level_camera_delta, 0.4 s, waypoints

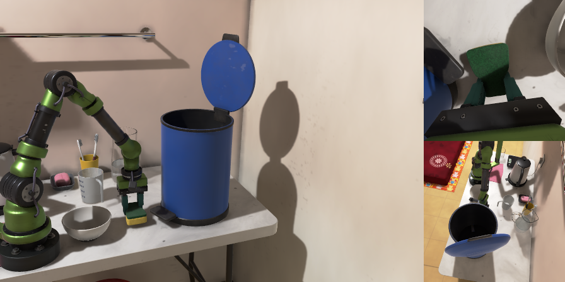R -244 711 1243, 0 100 0, -92 0 -39, 40. Camera 747, 1 34 94, 100 -4 0

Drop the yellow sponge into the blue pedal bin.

R495426498500499500497
